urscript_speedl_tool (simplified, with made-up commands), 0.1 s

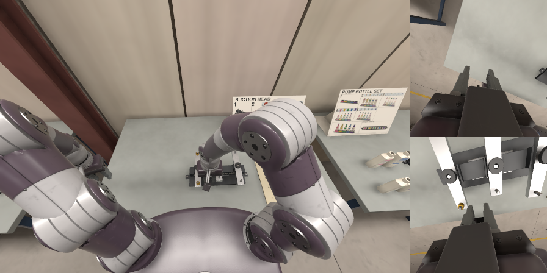R 18 630 269, 0 100 0, 100 0 4, 24. L -429 594 259, 0 100 -1, 94 0 34, 40. Base. Camera 783, 0 78 63, 100 0 0

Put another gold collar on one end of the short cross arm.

right: speedl(in_tool([0.009, 0.231, 0.013, 0.06, -0.02, -0.04]), a=5)
right: rq_move(191)
left: speedl(in_tool([0.000, 0.000, 0.000, 0.00, 0.00, 0.00]), a=5)
left: rq_move(146)
set_base([0.000, 0.000, 0.00])
